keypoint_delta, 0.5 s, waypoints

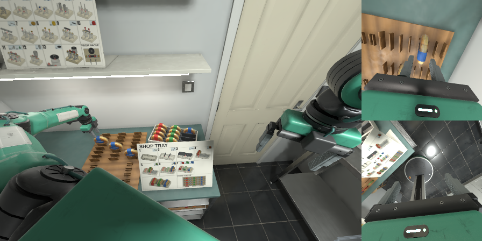R 273 285 172, 0 100 0, 90 0 -44, 110. L -609 674 578, 0 100 0, -7 0 100, 40. Base. Head 26 43. Camera 810, 0 68 73, 100 0 0

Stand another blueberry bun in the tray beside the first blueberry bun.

R500500501 L499552501500499502501500502 B500500500 E500500
